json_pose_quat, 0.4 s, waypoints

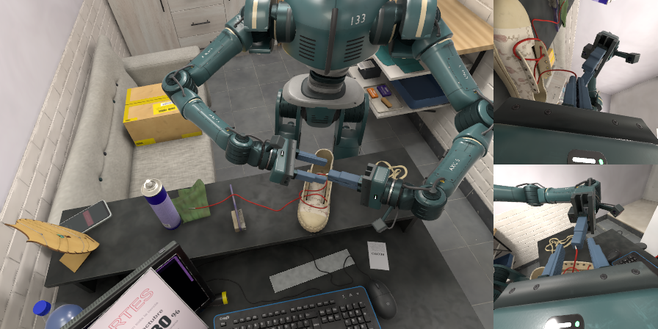R 483 4 166, -2 96 -28, 100 3 1, 44. L 485 36 152, -31 -94 -13, -1 -14 99, 2. Base. Camera 951 -30 785, -59 -19 -79, -20 98 -9
{"right": {"position": [0.483, 0.004, 0.166], "rotation": [0.428, -0.557, -0.574, -0.421], "gripper": 0.044}, "left": {"position": [0.485, 0.036, 0.152], "rotation": [0.648, 0.746, -0.106, -0.116], "gripper": 0.002}, "base": [0.000, 0.000, 0.000]}

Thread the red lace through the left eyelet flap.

{"right": {"position": [0.482, 0.005, 0.155], "rotation": [0.425, -0.558, -0.588, -0.403]}, "left": {"gripper": 0.000}}
